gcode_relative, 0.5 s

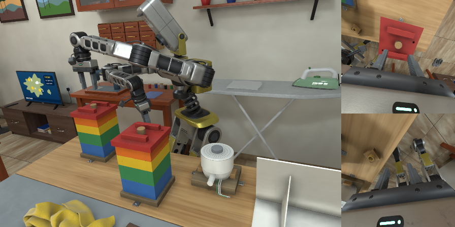R 281 68 147, -19 1 -98, -10 -99 0, 48. L 498 -44 351, 0 -1 -100, 58 -81 0, 54. Base. Camera 668 1042 607, -44 -82 -38, -86 50 -7

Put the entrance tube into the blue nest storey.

T1 G91 G1 X8.6 Y79.3 Z-47.9 A2.8 B23.1 C-16.9 S47.5
T2 G91 G1 X0.0 Y-0.2 Z1.9
